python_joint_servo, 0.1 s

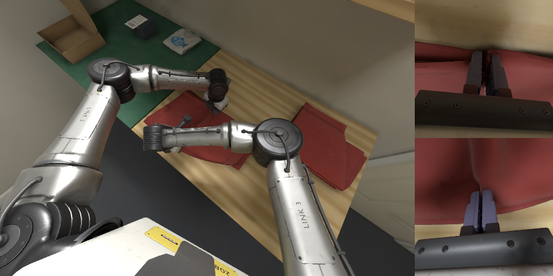R joints 82 -20 -105 91 64 -91 125, 344 215 32, 36 -7 -93, -18 -98 0, 3. L joints 81 32 -97 90 82 -79 -137, 556 144 19, -1 0 -100, -29 -96 0, 10. Torso joints 340. Base. Head 25 69. Camera 211 24 583, 33 15 -93, 42 -91 0
right.servo_j([1.430, -0.348, -1.825, 1.594, 1.117, -1.586, 2.181])
right.gripper.move(0.003)
left.servo_j([1.410, 0.551, -1.687, 1.574, 1.435, -1.375, -2.396])
left.gripper.move(0.010)
torso.move(0.340)
base.move(0.000, 0.000, 0.000)
head.move(0.435, 1.199)

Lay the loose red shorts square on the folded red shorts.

right.servo_j([1.431, -0.347, -1.824, 1.595, 1.117, -1.586, 2.180])
right.gripper.move(0.030)
left.servo_j([1.412, 0.549, -1.685, 1.571, 1.435, -1.377, -2.397])
left.gripper.move(0.005)
